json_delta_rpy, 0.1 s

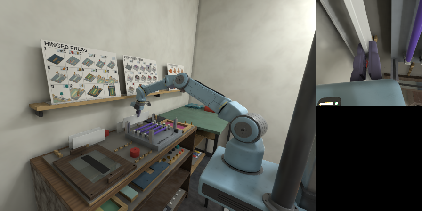R 776 -85 936, 20 -1 -98, -98 0 -20, 5. Base. Camera 61 704 1254, 54 -81 -21, -82 -57 6

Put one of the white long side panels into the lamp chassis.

{"arm": {"position": {"x": -7.3, "y": 0.2, "z": 13.8}, "rotation": {"roll": 0.1, "pitch": -0.2, "yaw": 0.0}, "grip": 0.00}}
